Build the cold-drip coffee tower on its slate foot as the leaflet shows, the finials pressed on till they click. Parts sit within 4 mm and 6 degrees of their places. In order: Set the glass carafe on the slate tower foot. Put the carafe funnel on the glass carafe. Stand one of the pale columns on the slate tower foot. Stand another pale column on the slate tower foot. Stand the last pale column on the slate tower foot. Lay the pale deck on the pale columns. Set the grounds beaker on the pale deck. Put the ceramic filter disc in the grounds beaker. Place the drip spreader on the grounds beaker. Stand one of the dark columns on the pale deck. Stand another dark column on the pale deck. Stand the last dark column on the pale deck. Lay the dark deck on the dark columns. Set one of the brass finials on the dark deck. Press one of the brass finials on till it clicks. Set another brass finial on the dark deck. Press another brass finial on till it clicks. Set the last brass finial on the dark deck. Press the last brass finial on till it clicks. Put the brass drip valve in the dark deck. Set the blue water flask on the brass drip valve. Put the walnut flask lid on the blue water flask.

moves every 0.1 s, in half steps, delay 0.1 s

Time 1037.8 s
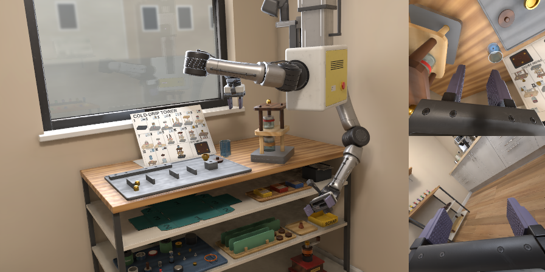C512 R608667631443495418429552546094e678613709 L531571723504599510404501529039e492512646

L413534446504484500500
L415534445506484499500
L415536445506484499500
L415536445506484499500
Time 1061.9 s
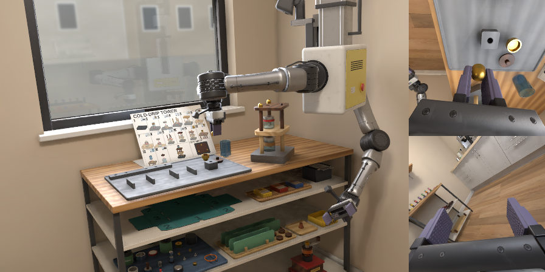C512 R622666604443495418429552546094e691613686 L510593685500600500467500594020e506530607

B453520500
B462516500
B474512500
B487506500
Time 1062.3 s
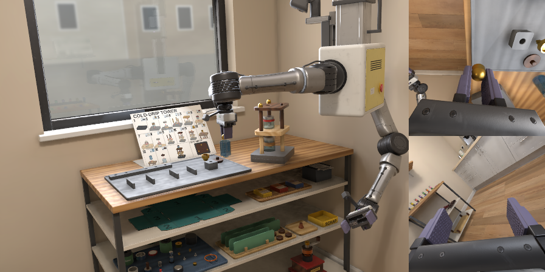C512 R633666585443495418429553546094e702613666 L520593666500600500467500594020e517530588

hold
hold
hold
hold
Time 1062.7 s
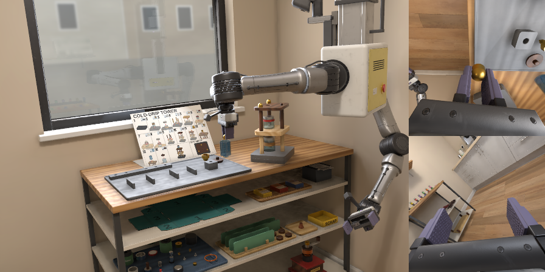C512 R633667585443495418429552547094e704613663 L521593665500600501467499594020e518531584

hold
hold
hold
hold
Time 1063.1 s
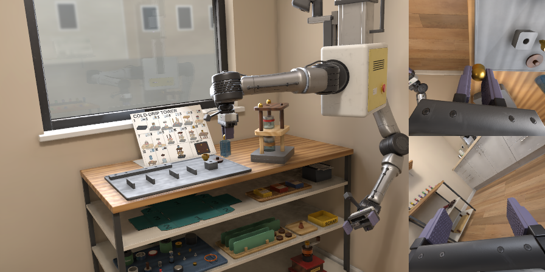C512 R633667584443495418429552546094e704613663 L521593665500600501467500594020e518530584

L500498500
L503490501
L506480504
L517468514
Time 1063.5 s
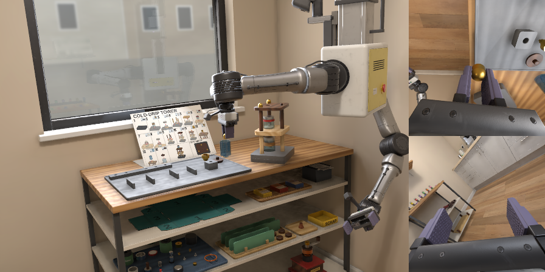C512 R634667584443495418429552546094e704613663 L521592665500600501467500594020e518530584

L532460528500498500500
L551456541
L564454553500498500500
L571458559499498498500e490474572
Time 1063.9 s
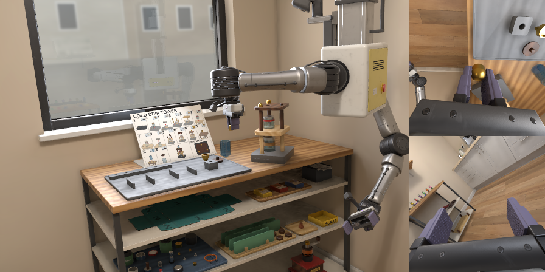C512 R633667584443495418429552546094e704613663 L530583672500600501466499594020e517527590

L573460562499496498500e492470577
L574462561
L577462563500498500500
L575462563500496500500
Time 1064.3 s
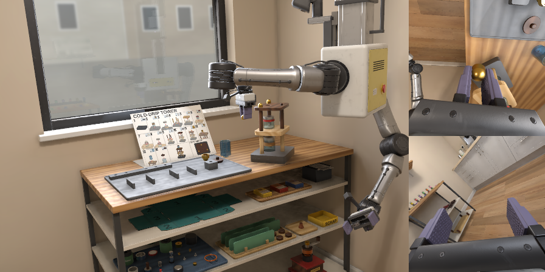C512 R633666584443495418429552546094e704614663 L546574685500600500464500593020e515522607

L574462561
L574462561502498499500e516472587
L574462561502498499500e524468590
L574462561500496500500e531466591
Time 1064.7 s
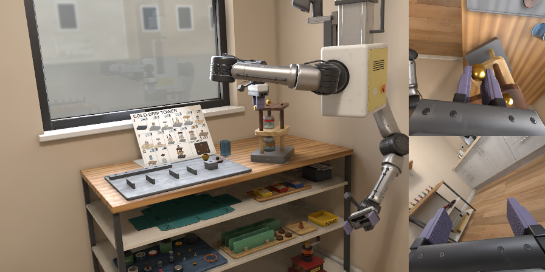C512 R634666584443495418429552546094e704613663 L564565700500600501461500592020e519514632

L574464561
L575466563502498499500
L575468563501496497500
L575476563
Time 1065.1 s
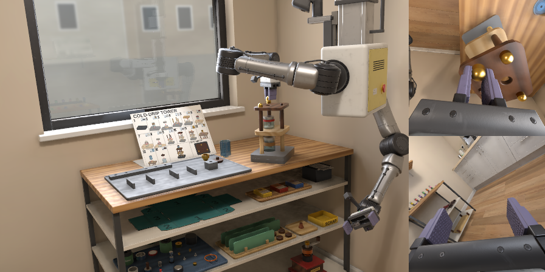C512 R633667584443495418429552546094e704614663 L578558712500600501459500591020e525510646

L574486560500498500500e550482576
L560504548
L541520535500498500500
L524526520
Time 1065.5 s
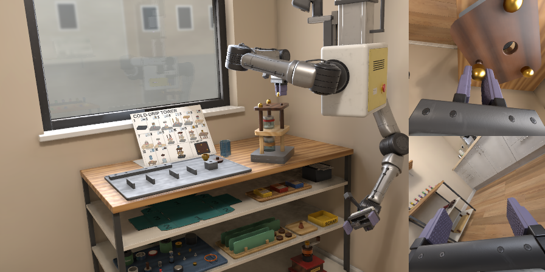C512 R634667584443495418429552546094e704613663 L593557724501600500458500591020e536507663

L510522509
hold
L499504498
hold
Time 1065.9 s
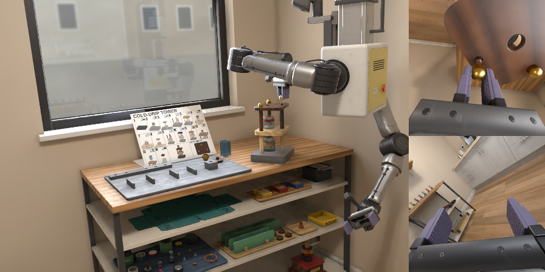C512 R633667584443495418429552546094e704613663 L595561726501600500457500590020e538510667

hold
L498508501
L499518503501500502500
L501526502
L501526502
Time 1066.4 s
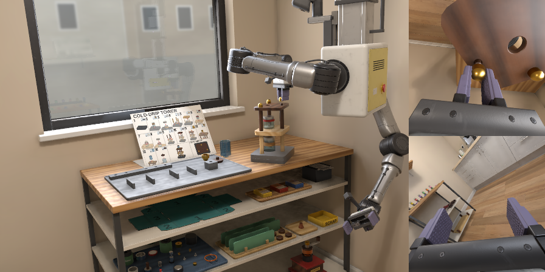C512 R633667584443495418429552546094e704613663 L595563726500600500457500590020e538511667

L500524500
L500518500
L500510500
hold
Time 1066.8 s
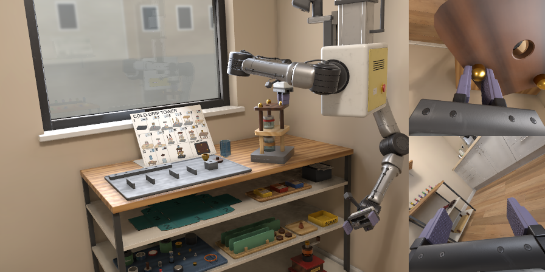C512 R633667584443495418429552546094e704613663 L595568726500600500457500590020e538514668

hold
L500502500500500500510
L500502500500500500509
hold
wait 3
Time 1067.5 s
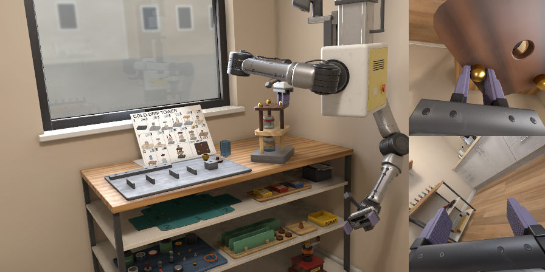C512 R633667584443495418429552546094e704613663 L595568726500600500457500590029e538514668

L500498500
L500490500
L499482498
L495474498
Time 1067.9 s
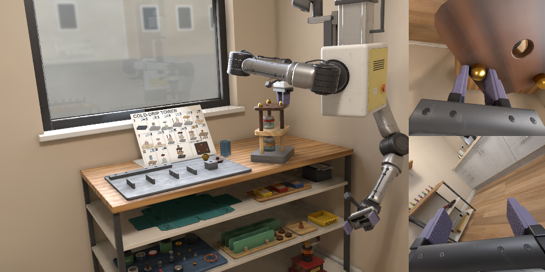C512 R633667584443495418429552546094e704613663 L595567726500600501457499590029e538513668

L489472496
L485482496
L485494496
L491500495
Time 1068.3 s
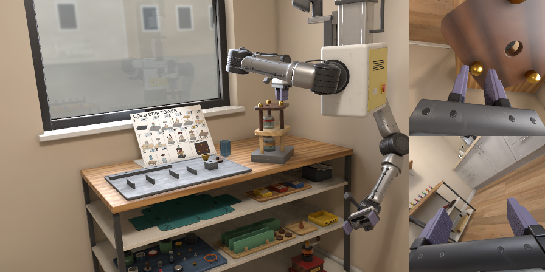C512 R633667584443495418429552546094e704613663 L592562725500600500457499590029e537511666

Le498492494
L500500500
L501498502500500500471
hold
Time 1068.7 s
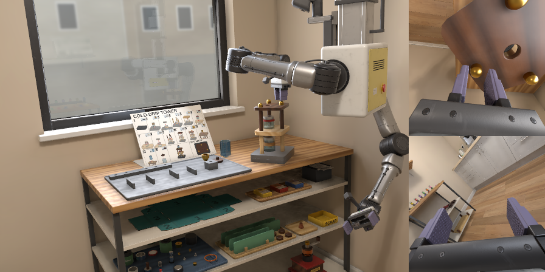C512 R633667584443495418429552546094e704613663 L592562725500600500457500590029e536510665

hold
hold
hold
hold
hold
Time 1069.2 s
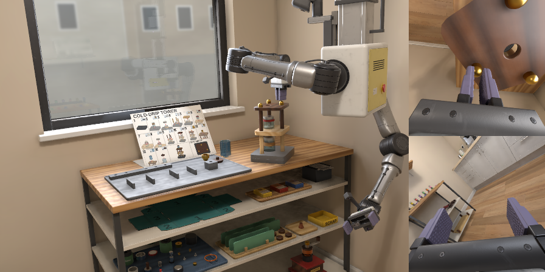C512 R633667584443495418429552546094e704613663 L592562725500600500457500590009e536510665

hold
L500502500
L500506500
L500508500
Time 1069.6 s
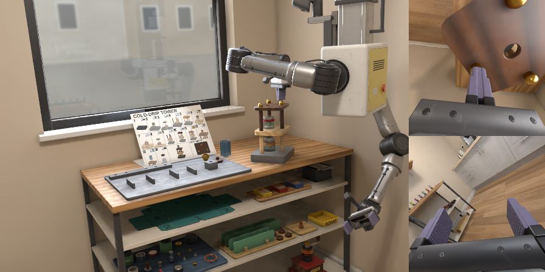C512 R633667584443495418429552546094e704613663 L592562725500600500457500590000e536510665

L499512498
L499514498
L501520497
L501526497
